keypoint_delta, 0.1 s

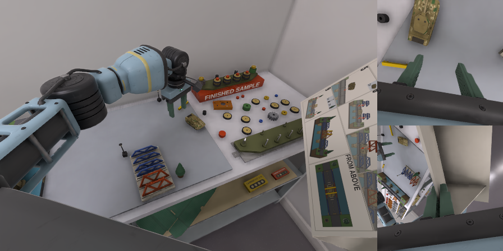R 461 148 230, -48 86 19, 81 51 -29, 3. L -44 461 534, 1 100 0, -65 1 -76, 59. Base. Head 15 46. Camera 1404, 0 72 69, 100 0 0

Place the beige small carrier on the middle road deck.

R500500500495496501503501499 L500500500499500500499500500 B500500451
